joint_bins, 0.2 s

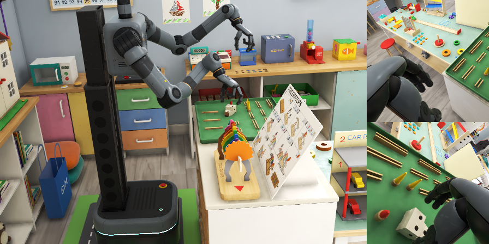R joints 31 10 -52 93 -8 -107 77, 534 -32 71, -8 -15 -99, 88 -47 0, 70, tips 17 4 124, 28 90 125, 6 90 125, -13 40 67. L joints 39 37 0 91 60 -97 7, 633 275 255, -22 -24 -95, -92 36 12, 42, tips 17 -17 124, 26 -76 125, 6 -76 124, -13 -40 66. Torso joints 635. Base. Camera 344 -1961 814, -2 92 -40, 100 0 -6

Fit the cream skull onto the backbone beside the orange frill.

125 128 125 121 126 136 132 159 128 133 128 128 124 128 128 124 128 128 128 128 128 128 128 128 128 128 128 112 128 128 128 128 128 128 128 128 128 128 128 128 128 128 128 128
